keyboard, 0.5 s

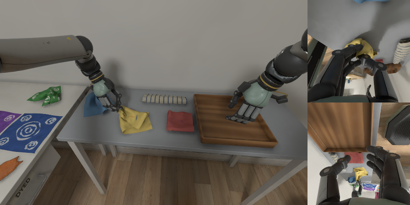R 295 388 397, -24 95 19, -14 17 -98, 40, tips 0 -30 145, 23 28 146, 0 28 147, -23 28 147. L -169 471 511, 42 89 -17, 54 -9 83, 0, tips 0 5 145, 23 1 144, 0 -11 150, -23 2 144. Base. Camera 552, 0 66 76, 100 0 0

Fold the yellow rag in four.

L> a22 f16 w16 k2 l2
